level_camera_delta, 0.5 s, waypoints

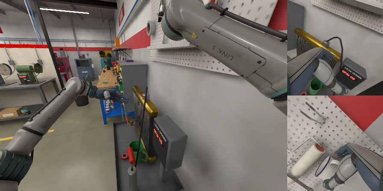R 219 -90 462, 15 0 99, 99 -1 -15, 92, tips 15 -6 122, 21 100 120, 4 101 123, -13 100 120, -28 97 101. L -121 246 486, 75 52 -41, -46 -5 -89, 93, tips 15 9 122, 21 -104 119, 4 -105 123, -13 -106 120, -28 -102 98. Head 11 23. Camera 822, 0 39 92, 100 0 0

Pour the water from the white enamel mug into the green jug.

R498502531508512494501t500499500i500500500m500501500r500503500l501502499 L519388474483503461500t500500500i500500500m500500500r500500500l500500501 E500500
